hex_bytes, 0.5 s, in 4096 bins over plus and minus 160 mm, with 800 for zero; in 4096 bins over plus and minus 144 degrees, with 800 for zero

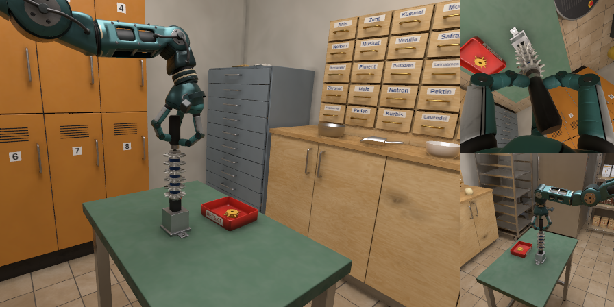R -141 144 712, -27 96 10, -90 -29 33, 24, tips 0 -22 135, 16 9 134, -17 10 134. Base. Camera 391, 1 23 97, 100 -4 0

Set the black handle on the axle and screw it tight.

7C57E37FA8016F2B60F128007F380080D8008027F3800801800800800
